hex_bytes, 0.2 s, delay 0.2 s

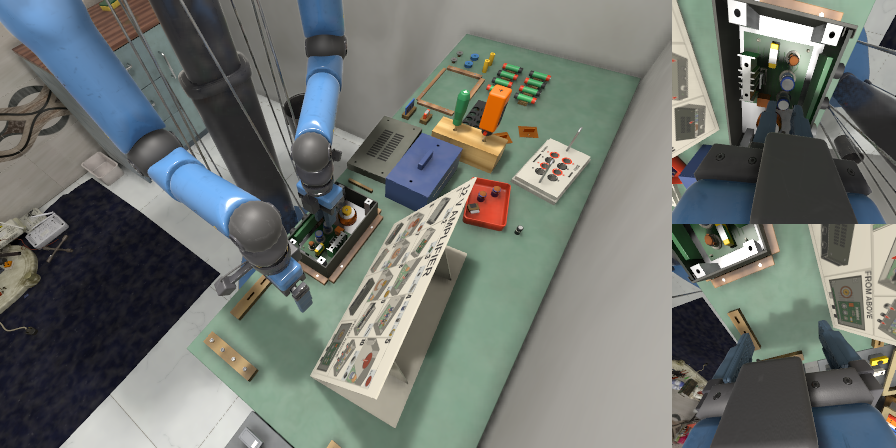R -157 638 274, 0 100 0, 72 0 -69, 94. L -92 705 483, 0 100 0, -81 0 59, 23. Base. Camera 780, -8 83 55, 100 9 0

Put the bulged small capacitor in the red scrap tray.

80080080080080080001096680B7F7800800800CB7800800800
